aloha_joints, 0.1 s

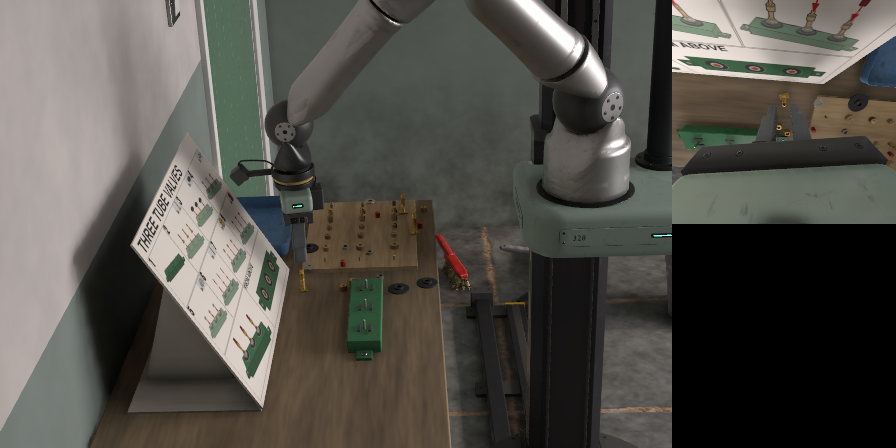R joints 54 39 -27 106 26 41 -15, 174 -485 74, 0 0 -100, -99 -17 0, 18. Torso joints 522. Base. Camera 1827 -294 893, -90 -7 -42, -5 100 -6
[0.935, 0.677, -0.474, 1.856, 0.446, 0.717, -0.261, 0.17, 0.522, 0.000, 0.000, 0.000]

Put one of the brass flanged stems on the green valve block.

[0.938, 0.684, -0.468, 1.858, 0.449, 0.708, -0.267, 0.17, 0.521, 0.000, 0.000, 0.000]
